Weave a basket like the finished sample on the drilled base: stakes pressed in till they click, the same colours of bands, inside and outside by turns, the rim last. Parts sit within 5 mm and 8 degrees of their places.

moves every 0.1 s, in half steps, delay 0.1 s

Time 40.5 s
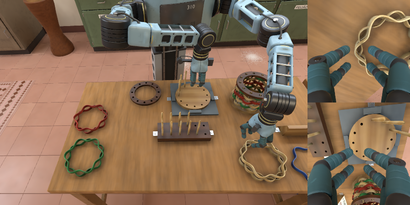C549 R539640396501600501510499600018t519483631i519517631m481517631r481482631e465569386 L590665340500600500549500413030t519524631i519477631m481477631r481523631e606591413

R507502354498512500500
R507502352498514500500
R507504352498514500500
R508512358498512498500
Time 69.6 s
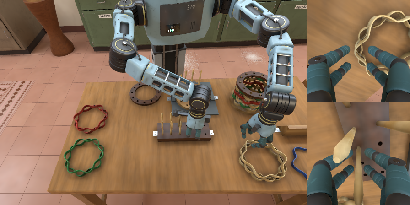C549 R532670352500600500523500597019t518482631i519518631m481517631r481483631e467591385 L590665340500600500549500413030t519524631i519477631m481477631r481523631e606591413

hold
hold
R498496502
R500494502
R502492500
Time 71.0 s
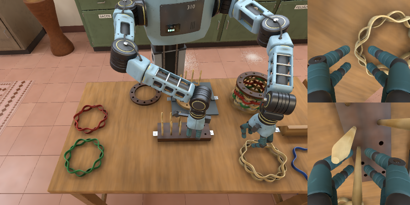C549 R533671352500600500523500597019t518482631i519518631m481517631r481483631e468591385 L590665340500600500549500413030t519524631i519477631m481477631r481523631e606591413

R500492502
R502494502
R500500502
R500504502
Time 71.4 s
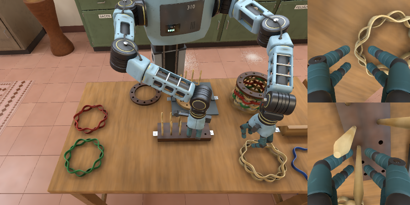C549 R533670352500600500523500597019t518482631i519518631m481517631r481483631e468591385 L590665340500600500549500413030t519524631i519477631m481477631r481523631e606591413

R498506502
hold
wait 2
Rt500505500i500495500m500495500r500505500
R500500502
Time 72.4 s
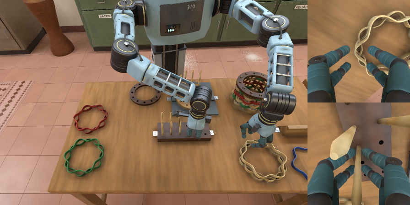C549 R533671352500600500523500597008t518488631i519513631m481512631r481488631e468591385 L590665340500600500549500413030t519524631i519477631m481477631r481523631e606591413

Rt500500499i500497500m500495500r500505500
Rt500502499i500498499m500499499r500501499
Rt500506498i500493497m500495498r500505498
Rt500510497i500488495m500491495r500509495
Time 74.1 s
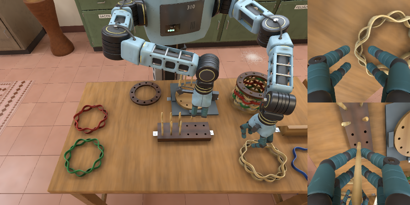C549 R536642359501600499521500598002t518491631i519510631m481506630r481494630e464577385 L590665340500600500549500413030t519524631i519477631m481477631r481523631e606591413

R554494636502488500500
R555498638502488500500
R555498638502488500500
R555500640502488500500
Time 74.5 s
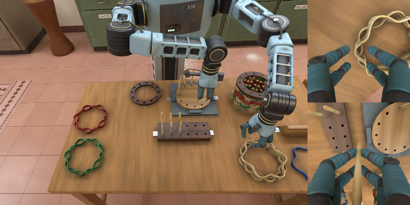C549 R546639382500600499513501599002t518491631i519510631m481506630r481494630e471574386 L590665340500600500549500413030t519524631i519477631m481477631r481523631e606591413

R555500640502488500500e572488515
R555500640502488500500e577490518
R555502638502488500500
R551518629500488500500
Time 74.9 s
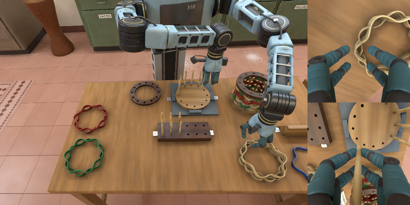C549 R554639401500600500508500600002t518491631i519510631m481506630r481494630e480573387 L590665340500600500549500413030t519524631i519477631m481477631r481523631e606591413

R543550610500490500500
R532582582502492500500
R518604550
R507604525
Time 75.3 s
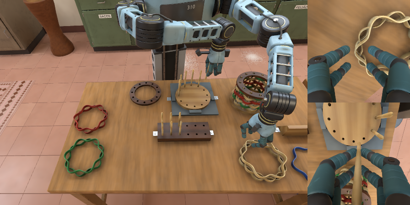C549 R562647420499600500502500600002t518491631i519510631m481506630r481494630e494577392 L590665340500600500549500413030t519524631i519477631m481477631r481523631e606591413

R500588510
R497562505
hold
R496516503
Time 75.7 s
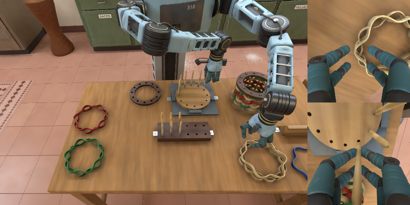C549 R563660422499600500501500600002t518491631i519510631m481506630r481494630e496582392 L590665340500600500549500413030t519524631i519477631m481477631r481523631e606591413

hold
hold
hold
hold
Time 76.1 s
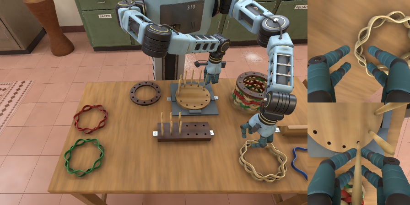C549 R563662422500600500501500600002t518491631i519510631m481506630r481494630e496583392 L590665340500600500549500413030t519524631i519477631m481477631r481523631e606591413

hold
hold
R498498500
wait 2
R500508500
R504518497
R504522497
R502522500
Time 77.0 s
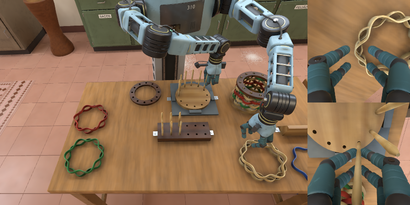C549 R563664421500600500501500600002t518491631i519510631m481506630r481494630e497583392 L590665340500600500549500413030t519524631i519477631m481477631r481523631e606591413

R498524502
R498524502
R498524502
R496522501
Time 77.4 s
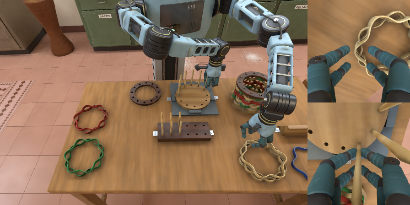C549 R563667421500600500501500600002t518491631i519510631m481506630r481494630e498586393 L590665340500600500549500413030t519524631i519477631m481477631r481523631e606591413

R496518501
hold
hold
R498506500
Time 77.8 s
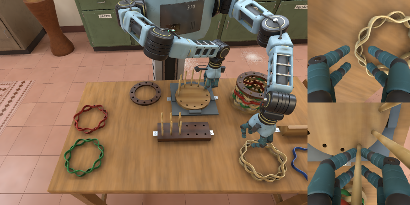C549 R563669421499600500501500600002t518491631i519510631m481506630r481494630e498587393 L590665340500600500549500413030t519524631i519477631m481477631r481523631e606591413

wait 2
R496504501t500506498i500489496m500492497r500508497
R496500501t500502499i500496499m500497499r500503499
R498496500t500499500i500501500m500501500r500499500
R498490500t500497500i500503500m500503500r500497500
R498470500t500495500i500505500m500505500r500495500
R496446501t500492499i500508499m500509500r500491500
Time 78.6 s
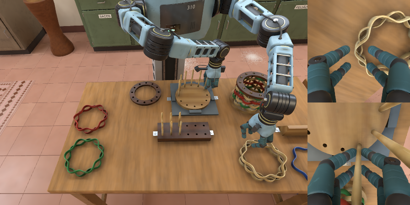C549 R563668421500600500501500600006t518489631i519512631m481507630r481492630e498586393 L590665340500600500549500413030t519524631i519477631m481477631r481523631e606591413

R496412503t500494500i500506500
R496386501t500497500i500503500m500506501r500494501
R490372490500498500500
R479374475500492500500
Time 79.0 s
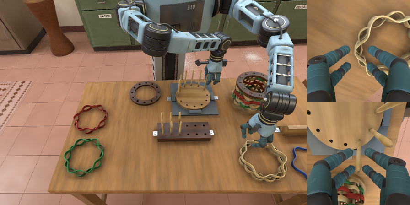C549 R563657421500600500501500600019t518482631i519518631m481515631r481484631e496581392 L590665340500600500549500413030t519524631i519477631m481477631r481523631e606591413

R455404447500482500500m500501500r500499500
R434440419500472500500m500501500r500499500
R418470398500464500500
R409488387500462502500
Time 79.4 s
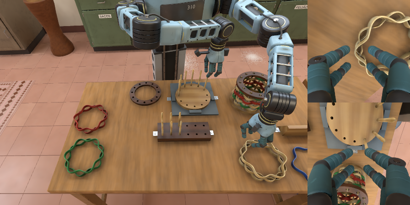C549 R558641414501600500494500600019t518482631i519518631m481517631r481483631e487573389 L590665340500600500549500413030t519524631i519477631m481477631r481523631e606591413

R407498383498460502500
R407502383498460502500
R407502383498460502500
R406502381498460502500
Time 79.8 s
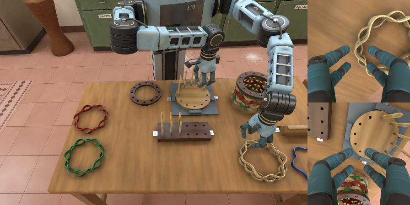C549 R545640396501600500473500596019t518482631i519518631m481517631r481483631e469574386 L590665340500600500549500413030t519524631i519477631m481477631r481523631e606591413

R406504381498460500500
R407512385500462500500
R421540403500468500500
R437574426498476502500
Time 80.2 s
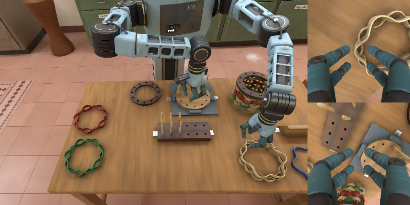C549 R531640377501600500453500588019t518482631i519518631m481517631r481483631e454576386 L590665340500600500549500413030t519524631i519477631m481477631r481523631e606591413

R461608454498484502500
R479626477
R492620491
R498604500
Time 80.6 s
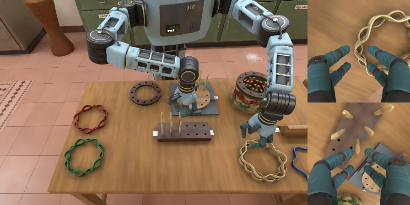C549 R523654368500600501444499583019t518482631i519518631m481517631r481483631e450583386 L590665340500600500549500413030t519524631i519477631m481477631r481523631e606591413

R499578504e516528497
R499556504e512520498
R499534504
hold
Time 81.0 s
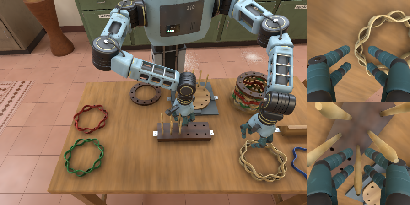C549 R522668367500600501443499582019t518482631i519518631m481517631r481483631e452589386 L590665340500600500549500413030t519524631i519477631m481477631r481523631e607592413

hold
hold
R500500502
hold
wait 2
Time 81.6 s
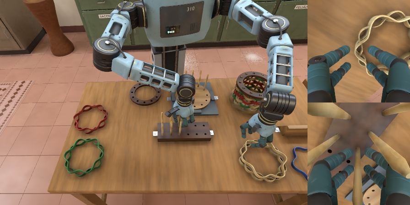C549 R522670367500600500443500582019t518482631i519518631m481517631r481483631e452590386 L590665340500600500549500413030t519524631i519477631m481477631r481523631e607592413

R500500502
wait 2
R500500502t500505500i500495500m500495500r500505500
hold
Rt500505500i500495500m500495500r500505500
Rt500505500i500495500m500494500r500505500
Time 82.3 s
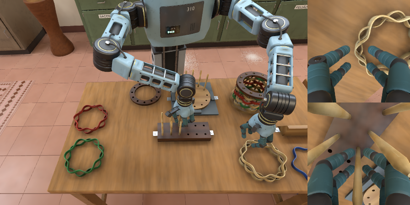C549 R523671367500600500443500582012t518487631i519514631m481514631r481486631e453590386 L590665340500600500549500413030t519524631i519477631m481477631r481523631e607592413

Rt500505500i500495500m500495500r500505500
Rt501500500i500495500m500494500r500505500
Rt500499500i500495500m500494500r500505500
Rt500502499i500498499m500499499r500501499
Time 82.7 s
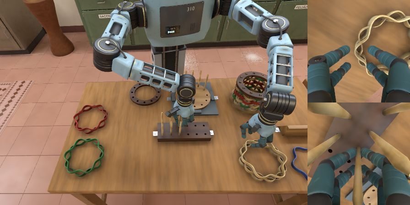C549 R523670367500600500443500582006t519488631i519510632m481508631r481491631e453590386 L590665340500600500549500413030t519524631i519477631m481477631r481523631e607592413

Rt500507498i500494497m500495497r500505497
Rt500510496i500490495m500491495r500510495
Rt500510496i500487494m500488494r500512494
hold
R500488502
R500468502
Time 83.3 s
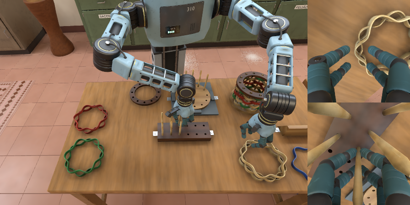C549 R523671367500600500443500582003t519490631i519509631m481506630r481494630e453590386 L590665340500600500549500413030t519524631i519477631m481477631r481523631e607592413

R500436502
R498406502
R499384504
R500372510
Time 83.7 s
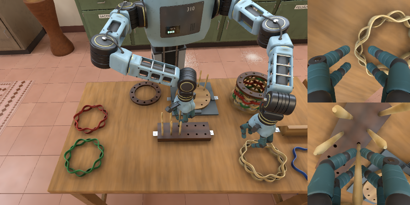C549 R523661367500600500443500582003t519490631i519509631m481506630r481494630e451586386 L590665340500600500549500413030t519524631i519477631m481477631r481523631e607592413

R503382516500506500500
R505408526500516500500
R506436533500526502500
R507460539502538502500
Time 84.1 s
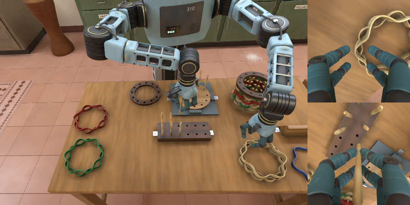C549 R523643370501600499447501585003t519490631i519509631m481506630r481494630e449579387 L590665340500600500549500413030t519524631i519477631m481477631r481523631e607592413

R508476543502544502500
R509488547502548500500
R510494551500550500500e504486501
R510496553500550500500e506486501
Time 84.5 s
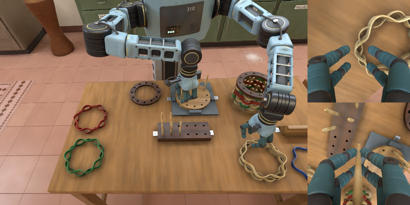C549 R525640376500600500468500595003t519490631i519509631m481506630r481494630e449576387 L590665340500600500549500413030t519524631i519477631m481477631r481523631e607592413

R510498555500550500500e510486500
R511500557500550500500
R510500555500552500500
R510500555502552500500
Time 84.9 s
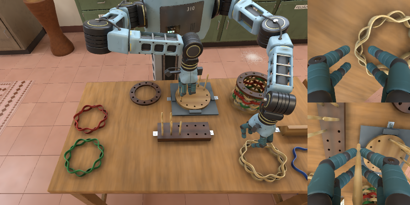C549 R526639384500600499495501600003t519490631i519509631m481506630r481494630e450574387 L590665340500600500549500413030t519524631i519477631m481477631r481523631e607592413

R510500555502550500500
R510502553502550500500
R509506549500550500500
R509510545500550500500
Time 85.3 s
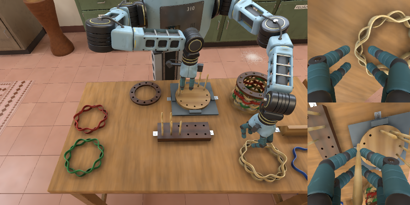C549 R528640393500600500523500597003t519490631i519509631m481506630r481494630e452572387 L590665340500600500549500413030t519524631i519477631m481477631r481523631e607592413

R508524541500544500500
R507544539502534500500
R504572532
R502596522502510500500
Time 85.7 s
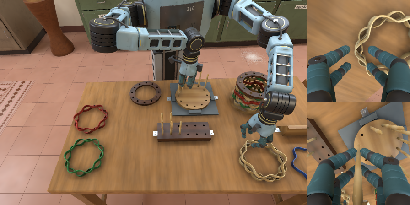C549 R530644399500600500544500590003t519490631i519509631m481506630r481494630e455573387 L590665340500600500549500413030t519524631i519477631m481477631r481523631e607592413

R500600512i501487494e523540492
R499586506e521536494
R499560504
R498534502
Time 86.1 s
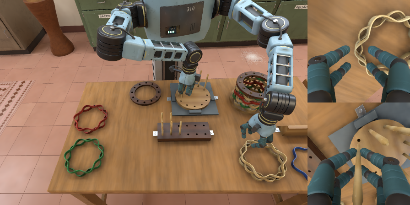C549 R530659401500600501547500588003t519490631i519509631m481506630r481494630e459579385 L590665340500600500549500413030t519524631i519477631m481477631r481523631e607592413

hold
hold
hold
hold
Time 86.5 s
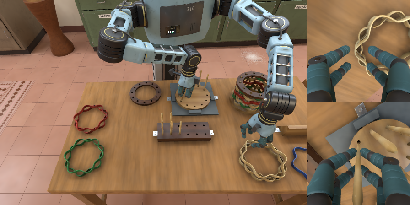C549 R530662401500600501547500588003t519490631i519509631m481506630r481494630e460581385 L590665340500600500549500413030t519524631i519477631m481477631r481523631e607592413

R497508505
R495518505e506502499
R495522505e508504499
R496522503e508504499
R499524504e502512498
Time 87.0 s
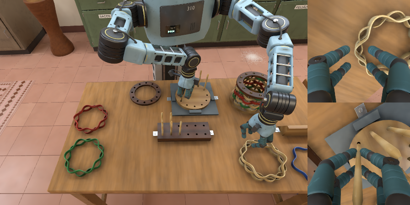C549 R529664401500600500547500588003t519490631i519509631m481506630r481494630e460581385 L590665340500600500549500413030t519524631i519477631m481477631r481523631e607592413

R498524502
R498524502i501486493
R498524502
Ri501487494
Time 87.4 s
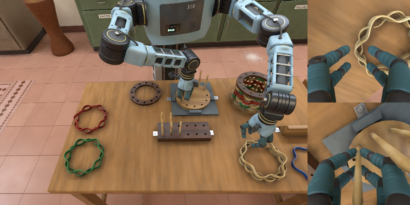C549 R529667401500600500547500588002t519490631i519509631m481506630r481494630e461582385 L590665340500600500549500413030t519524631i519477631m481477631r481523631e606591413

hold
hold
R498508502
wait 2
R498504502t500504499i501493498m500495498r500505498
R498502502t500501500i500501500m500499500r500499500
R498498502t500498500i500502500m500502500r500498500
R498490502t500496500i500504500m500504500r500496500
